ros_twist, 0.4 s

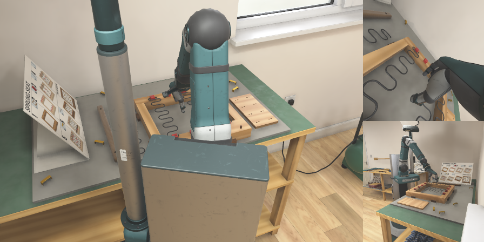R 491 159 116, 9 -12 -99, 86 50 2, 42, tips 15 8 125, 15 86 125, 6 44 74. Base. Camera -540 -33 830, 78 14 -61, 17 -99 -1

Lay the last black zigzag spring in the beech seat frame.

twist: {linear: {x: -0.151, y: 0.211, z: -0.007}, angular: {x: 0.38, y: 0.21, z: -0.02}}
gripper: {position: 0.042}
thumb: {thumb_x: 0.000, thumb_y: 0.000, thumb_z: 0.000}
index: {index_x: 0.000, index_y: 0.000, index_z: 0.000}
middle: {middle_x: 0.000, middle_y: 0.000, middle_z: 0.000}
cmd_vel: {linear: {x: 0.000, y: 0.000}, angular: {z: 0.000}}
